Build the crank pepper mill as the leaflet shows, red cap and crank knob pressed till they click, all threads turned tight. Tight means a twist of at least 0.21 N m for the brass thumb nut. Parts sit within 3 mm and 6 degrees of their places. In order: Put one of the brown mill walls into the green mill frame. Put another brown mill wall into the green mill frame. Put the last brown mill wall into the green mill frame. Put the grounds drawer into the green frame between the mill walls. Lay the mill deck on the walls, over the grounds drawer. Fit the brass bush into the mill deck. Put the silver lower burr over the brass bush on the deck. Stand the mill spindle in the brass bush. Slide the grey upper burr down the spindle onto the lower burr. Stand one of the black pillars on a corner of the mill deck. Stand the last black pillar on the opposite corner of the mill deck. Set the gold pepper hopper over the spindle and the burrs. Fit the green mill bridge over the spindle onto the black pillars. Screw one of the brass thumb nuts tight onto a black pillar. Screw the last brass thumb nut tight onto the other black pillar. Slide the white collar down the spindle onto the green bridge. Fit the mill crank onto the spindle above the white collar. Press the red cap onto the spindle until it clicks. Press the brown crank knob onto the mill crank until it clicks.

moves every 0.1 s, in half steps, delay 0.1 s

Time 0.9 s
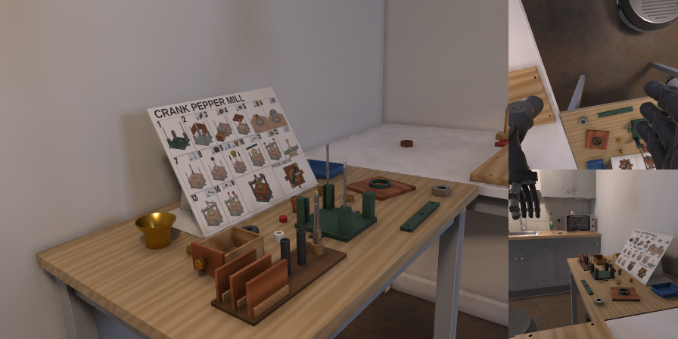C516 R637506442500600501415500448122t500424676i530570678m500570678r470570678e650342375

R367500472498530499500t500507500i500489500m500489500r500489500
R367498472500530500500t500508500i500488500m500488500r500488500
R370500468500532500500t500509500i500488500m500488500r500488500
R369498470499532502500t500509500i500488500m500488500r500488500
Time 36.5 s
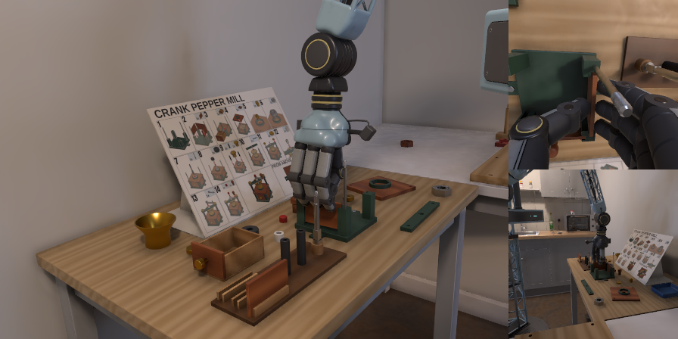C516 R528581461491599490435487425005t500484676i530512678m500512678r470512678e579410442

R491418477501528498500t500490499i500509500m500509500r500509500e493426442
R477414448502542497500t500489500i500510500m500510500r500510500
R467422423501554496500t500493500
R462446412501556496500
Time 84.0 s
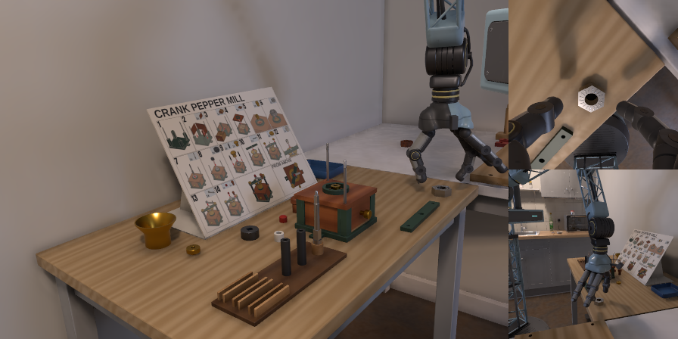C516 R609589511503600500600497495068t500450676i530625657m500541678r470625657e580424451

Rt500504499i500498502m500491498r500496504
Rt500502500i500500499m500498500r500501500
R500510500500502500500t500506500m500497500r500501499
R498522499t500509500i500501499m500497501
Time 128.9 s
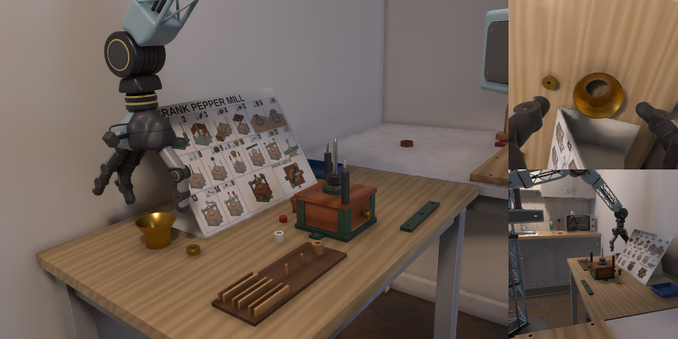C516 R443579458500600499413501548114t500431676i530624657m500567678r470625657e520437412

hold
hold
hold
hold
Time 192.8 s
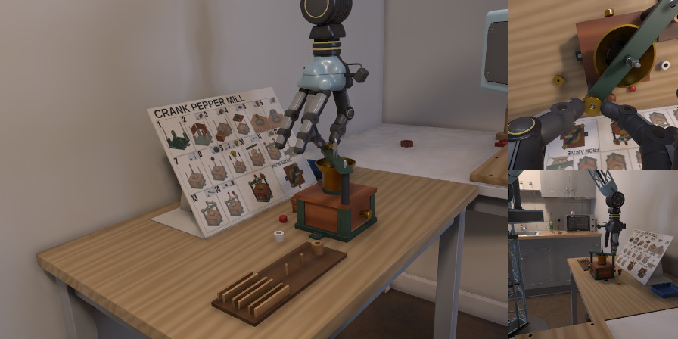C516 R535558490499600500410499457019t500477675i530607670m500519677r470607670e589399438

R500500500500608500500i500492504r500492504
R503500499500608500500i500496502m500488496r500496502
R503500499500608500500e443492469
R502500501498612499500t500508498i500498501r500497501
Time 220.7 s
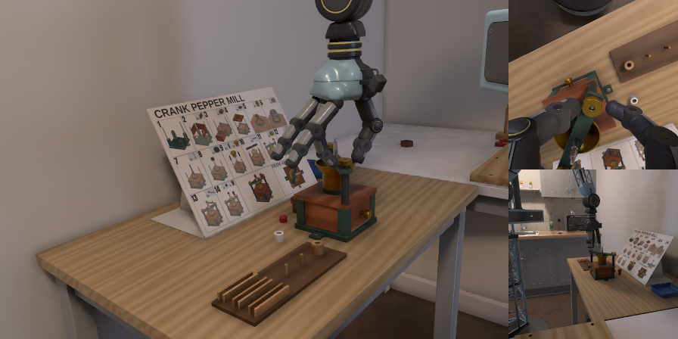C516 R538558452500600500418500443032t500471676i530624657m500526678r470624657e583386424

R503500499500386500500
R501500498498388499500
R500500500498390499500
R502500501500392500500
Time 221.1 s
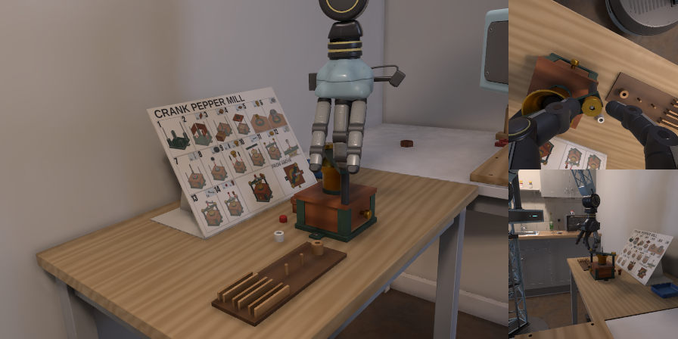C516 R538558452500600500477500403032t500471676i530624657m500526678r470624657e591388429

R500500500499396502500
R500500500499400502500
R502502501500424500500
R500502500500462500500
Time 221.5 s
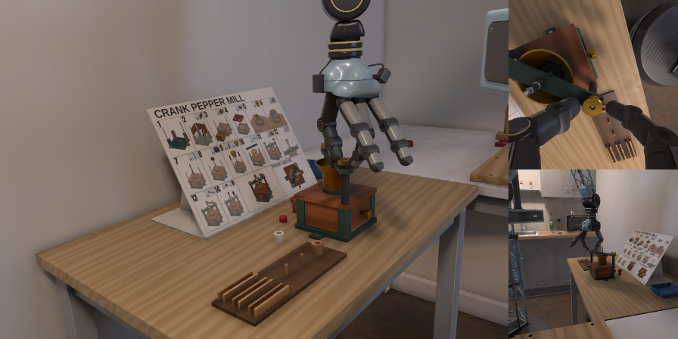C516 R539559452500600500553500415032t500471676i530624657m500526678r470624657e603394438

hold
hold
hold
R503498499500504500500t500503500m500496500
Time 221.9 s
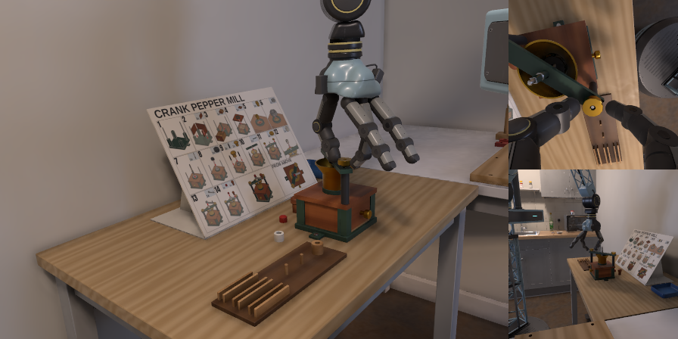C516 R538559452500600500557500418032t500471676i530624657m500526678r470624657e604395438

R502498501500510500500t500505500m500495500
R500498500500526500500m500495500
R500500500500544500500t500505500m500496500
R501500498500570500500t500501500m500497499
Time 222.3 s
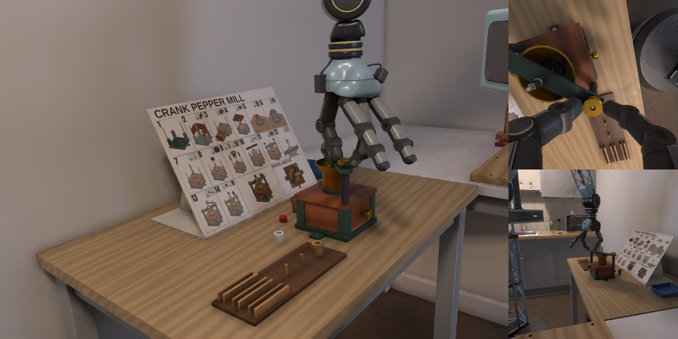C516 R538558452500600500541500409025t500474676i530624657m500522678r470624657e602393437

R501500498500590500500t500504498i500497503m500492497r500496503
R498500499500602500500t500508497i500494505m500487495r500493506
R500500500500606500500t500509497i500493506m500486495r500492506
R500498500500608500500t500510497i500492506m500486495r500492506
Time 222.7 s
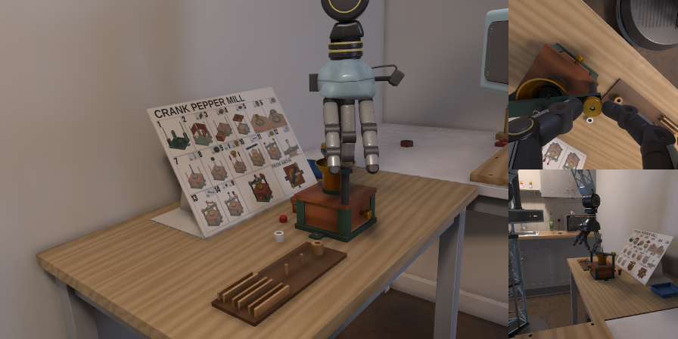C516 R538559452499600500471500404023t500475675i530620661m500521678r470619661e593389431

R500498500500610500500t500509497i500492506r500492506
R500500500500612500500i500492506r500492505
R500500500500616500500i500492505r500492505
R500498500500618500500i500492505r500492505e445488461
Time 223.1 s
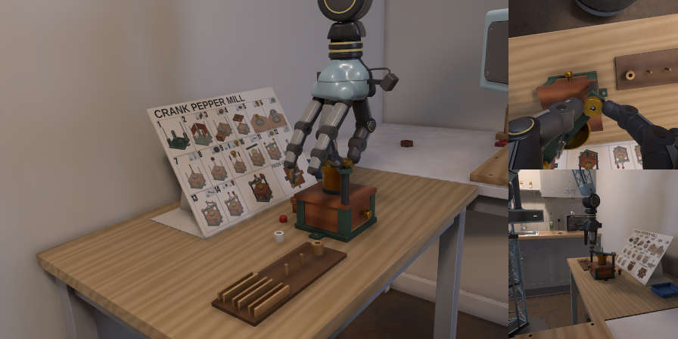C516 R538559452499600500415499447022t500476675i530612667m500521678r470611667e585386425

R502498501500618500500i500492505r500493504
R502498501500616500500i500492505r500493504
R502498501500616500500i500492505r500493504
R502500501500618500500i500492504r500494503
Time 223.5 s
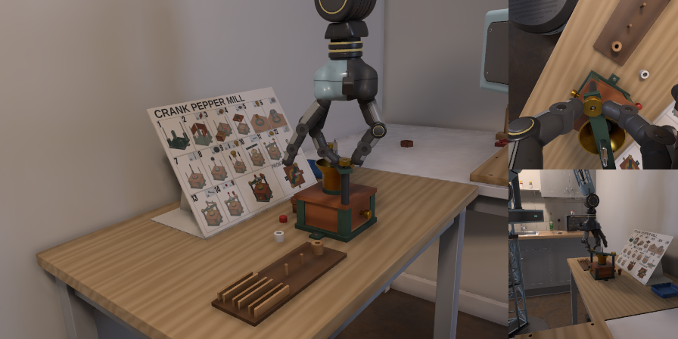C516 R538559452499600500405499530022t500476675i530603672m500521678r470602672e575384418

R502500501498618499500r500495503
R502498501498618499500r500495503
R503498499500618500500i500497501
R503498499501618498500
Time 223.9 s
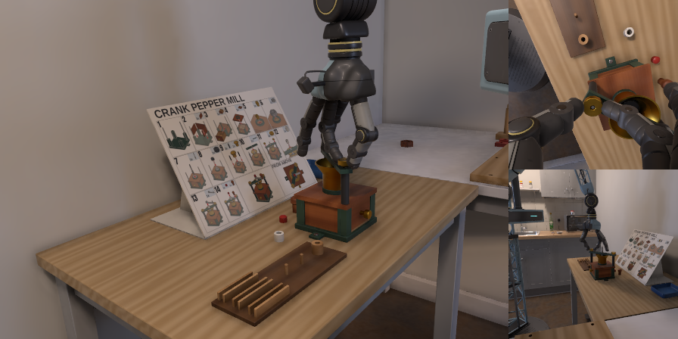C516 R538559453499600500472500596022t500476675i530596676m500521678r470596676e563384410

R503500499501616498500
R503500499500616500500
R503498499500618500500
R503498499500618500500
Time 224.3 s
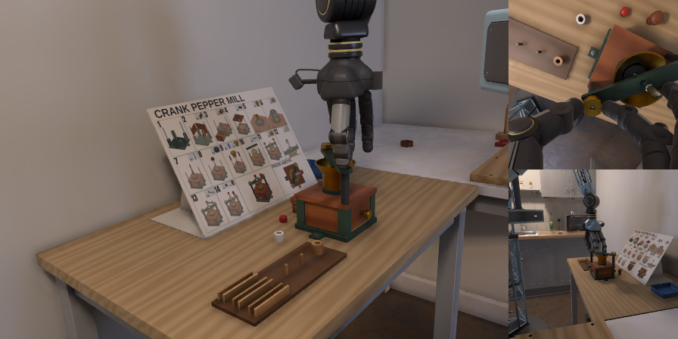C516 R538559453499600500555500584022t500476675i530594676m500520678r470595676e554386403

R501500498501614498500
R501500498501610498500
R501498498500608500500
R501498498500608500500
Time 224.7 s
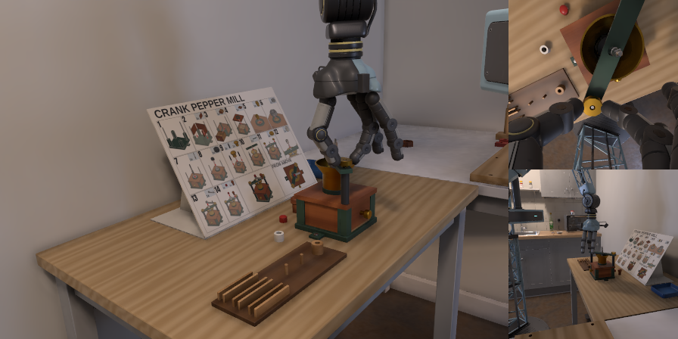C516 R538559453500600500596500526022t500476675i530594676m500520678r470595676e546388398

R501500498500606500500e447522457
R501500498501602498500
R501498498501600498500
R501498498500600500500
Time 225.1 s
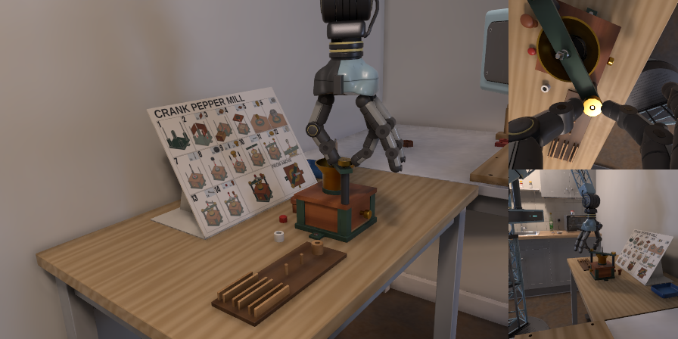C516 R539559453500600501583501444022t500476675i530594676m500520678r470595676e534393388

R500498500500580500500
R500500500500542500500
hold
hold
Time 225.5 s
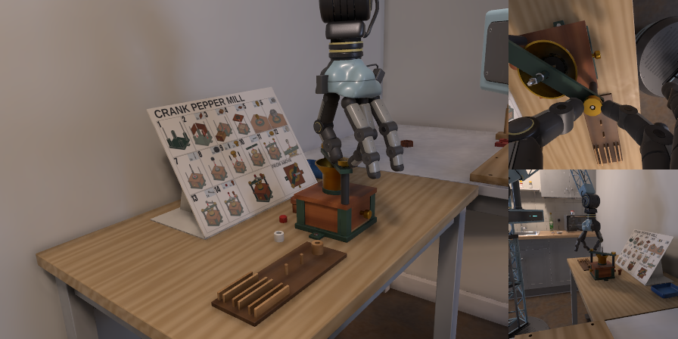C516 R538559453499600501556501417022t500476675i530594676m500520678r470595676e530396384

hold
R500498500498496499500t500505499m500493498
R500496500498492499500t500501500m500499500
R500496500500480500500t500499500m500501500
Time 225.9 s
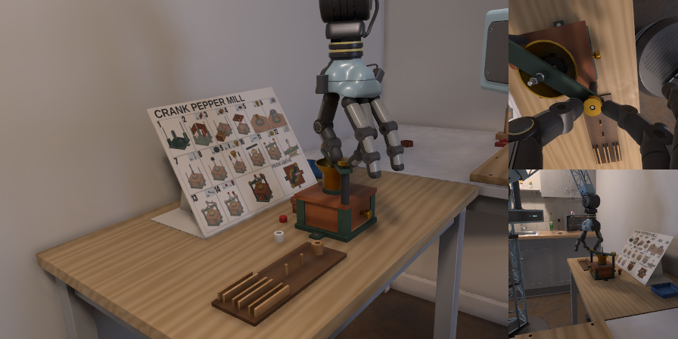C516 R538558453500600500559500419023t500475676i530594676m500521678r470595676e530396384

R501498498500464500500
R503498499500438500500t500498500m500500499
R500500500500414500500m500501500
R502500501500402500500t500497500m500503500
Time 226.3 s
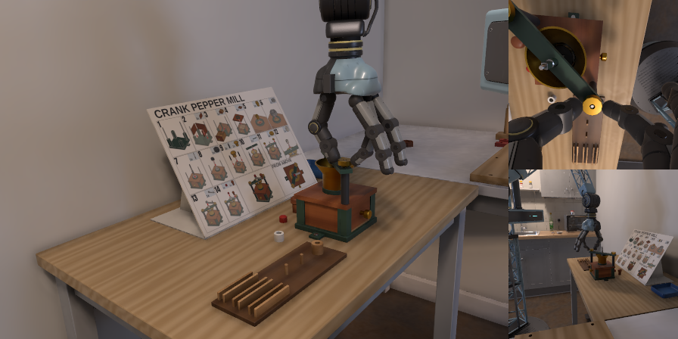C516 R538558453500600500582500443025t500474676i530594676m500522678r470595676e533394387

R502500501500398500500
R500500500500396500500e539482531
R500498500500396500500i500511494m500502500r500511494
R500498500500394500500i500520489m500502500r500519490
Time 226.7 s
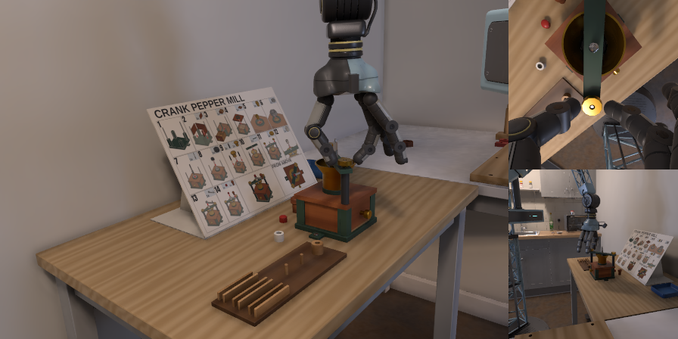C516 R538558453500600501599500515030t500471676i530594676m500524678r470595676e542389394

R502500501497390501500i500520489r500520488
R502500501497388501500i500515490r500516489
R500500500500384500500i500512491r500511491
R498500499500382500500i500510492r500512490
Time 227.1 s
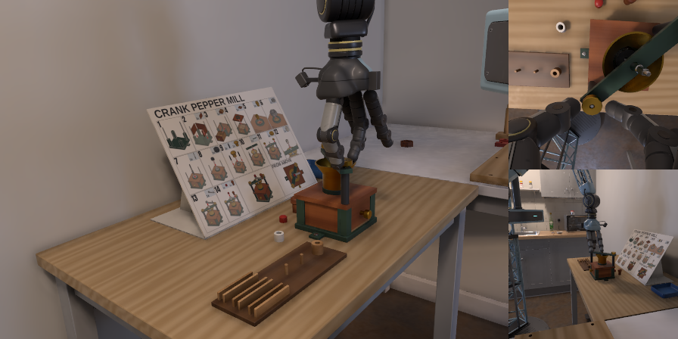C516 R539558453500600500557500582032t500471676i530615664m500526678r470613666e551386401

R500498500499382502500
R502498501499382502500r500505496
R502500501499382502500r500503497
R498500499500382500500r500501499
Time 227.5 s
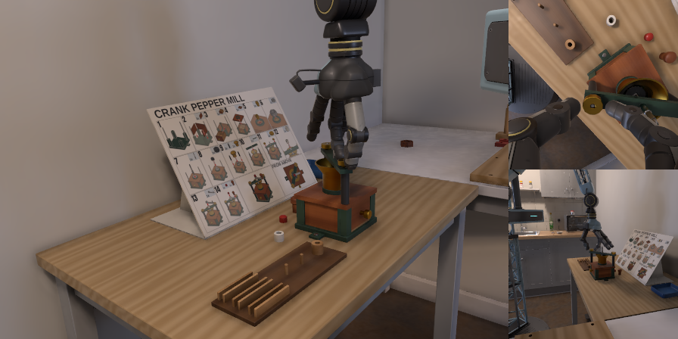C516 R538558453500600500474499596032t500471676i530624658m500526678r470624658e561384408

R498500499498384499500
R501500498498384499500
R503500499500382500500
R501500498499382502500
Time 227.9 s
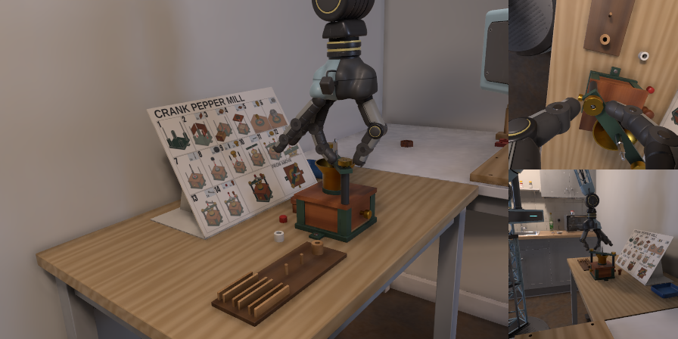C516 R538558452500600500409500542032t500471676i530624658m500526678r470625657e570384415

R500500500499382502500
R502500501500382500500
R500500500500382500500
R501500498500384500500e545512533
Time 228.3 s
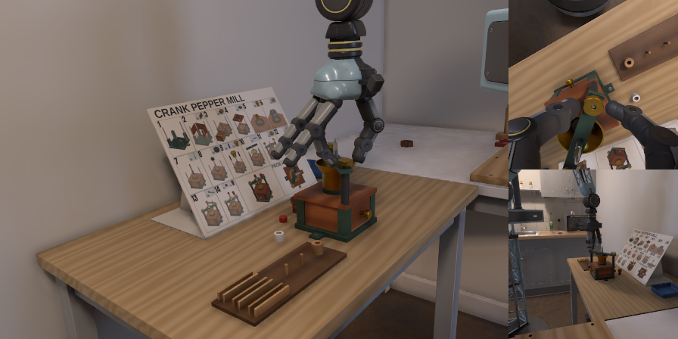C516 R538558452500600500415500448032t500471676i530624658m500526678r470625657e583386424

R500500500500386500500
R503500499498386499500
R500500500498388499500
R502500501499392502500
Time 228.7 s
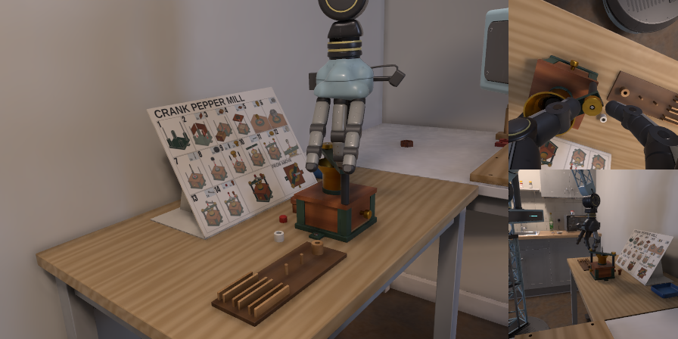C516 R538558452500600500482500402032t500471676i530624657m500526678r470625657e593389431

R500500500499396502500
R502500501500400500500
R500502500500416500500
R500502500500454500500
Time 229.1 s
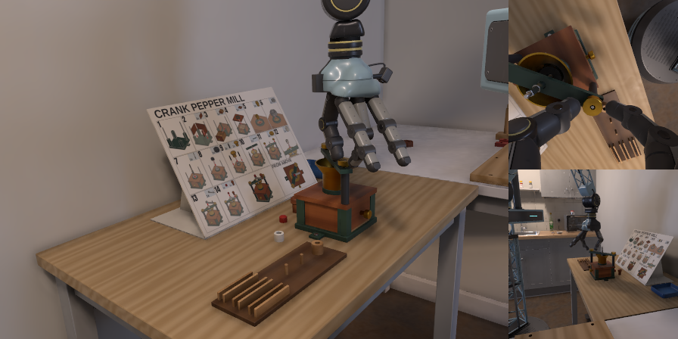C516 R538558452500600500545500411032t500471676i530624657m500526678r470625657e601393436

hold
hold
hold
R500498500499504502500t500502500m500498500
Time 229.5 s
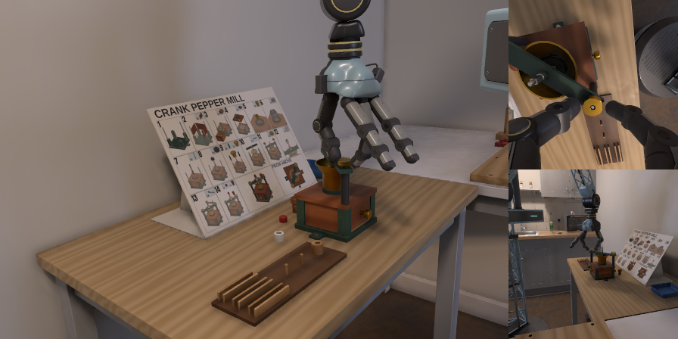C516 R538558452500600500556500417032t500471676i530624657m500526678r470625657e604394438

R501498498499510502500t500504500m500495500
R501500498500526500500
R500500500500544500500t500504500m500495500
R498500499500568500500t500501500m500499500
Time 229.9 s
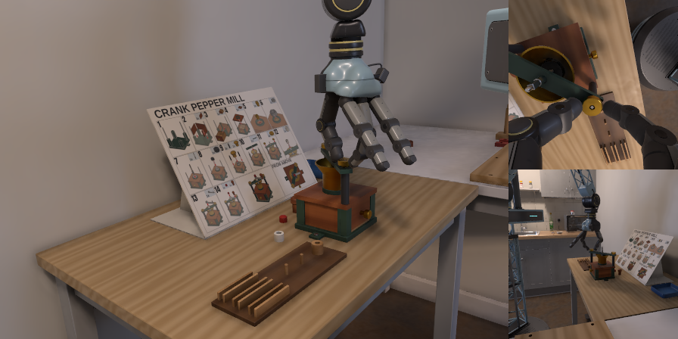C516 R538558452499600500540500408025t500474676i530624657m500522678r470625657e602393436

R500500500500590500500t500504499i500497502m500494498r500497502
R500500500500602500500t500507497i500493506m500488495r500493506
R500500500500606500500t500508497i500493506m500487495r500493506
R500498500500608500500t500509497i500492506m500487495r500492506e445480463
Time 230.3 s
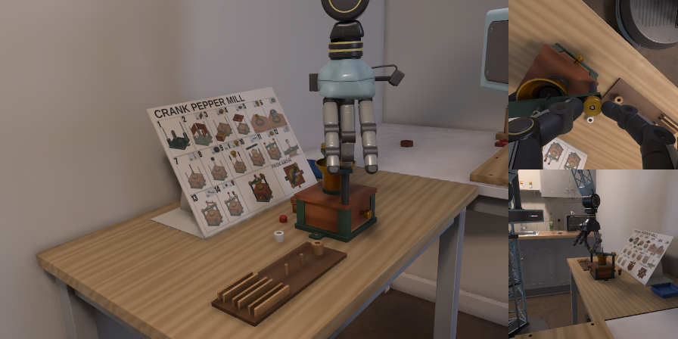C516 R538559452499600500471500404021t500476675i530619662m500520677r470620661e593389430

R500498500500610500500i500492506m500487496r500492506
R500498500498612499500i500492506r500492506
R500498500498614499500i500492505r500492505
R502500501500616500500i500492505r500492505
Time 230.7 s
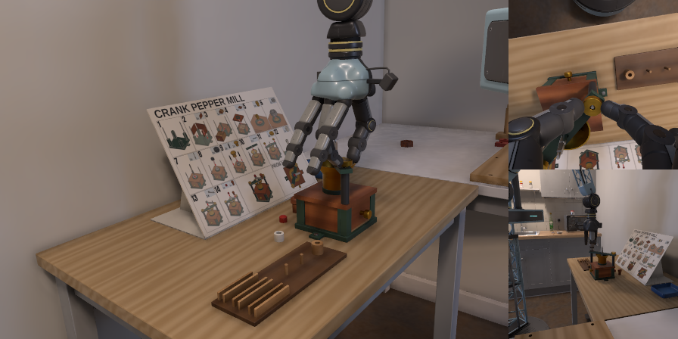C516 R538558452499600499415499447021t500476675i530611668m500520677r470612667e585386425

R500500500501618498500i500493505r500492505
R500498500501618498500i500492504r500492505
R502498501500618500500i500495503r500492504
R502500501500616500500i500500499r500495502
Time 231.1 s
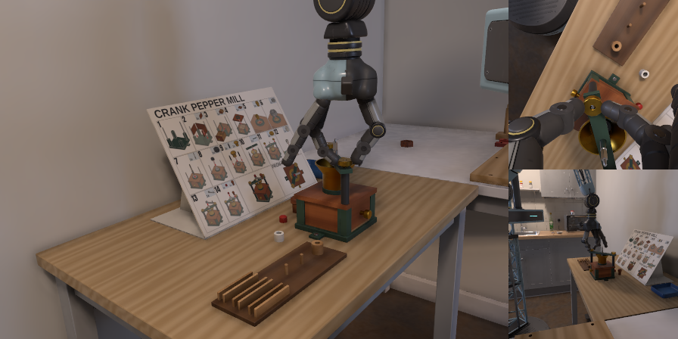C516 R538558452499600500405499531020t500477675i530602674m500520677r470602673e574384418

R503500499498616499500i500498501r500497501
R503500499498618499500r500496501
R503500499500618500500i500495502
R503500499501616498500
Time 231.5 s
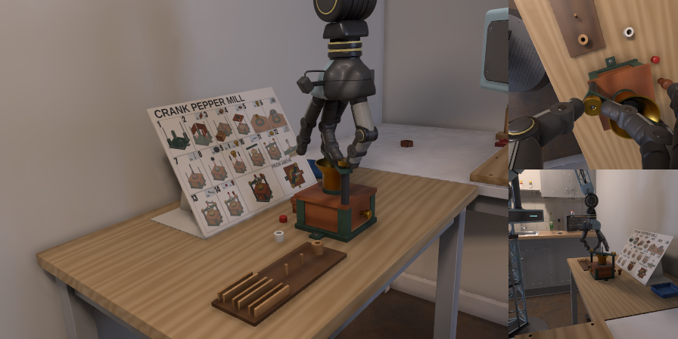C516 R538559453499600500462500592020t500477675i530599675m500520677r470596675e566384412

R503500499501616498500
R501500498500618500500i500497501e450508459
R501498498500618500500
R501498498500616500500
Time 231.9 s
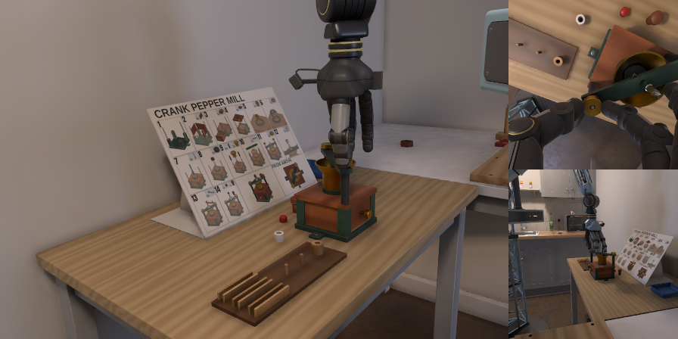C516 R538558453499600500555500584020t500477675i530595676m500520678r470594676e553386403

R501500498500614500500
R501500498500612500500
R501500498498608499500
R501500498499606497500
